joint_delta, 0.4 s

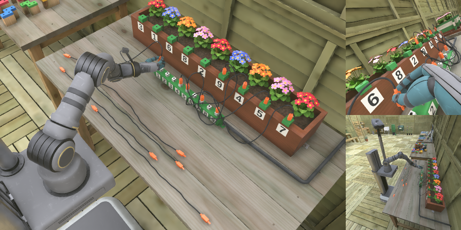R joints -21 59 17 87 53 -68 42, 641 219 114, 91 34 -25, 36 -93 4, 7, tips 13 26 105, 17 46 106, 4 45 106. Torso joints 565. Base. Camera 12 -572 1035, 40 45 -79, 75 -66 0

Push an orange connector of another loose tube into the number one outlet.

R472549467471476444490493t501515496i500491496m500492496 B500500500
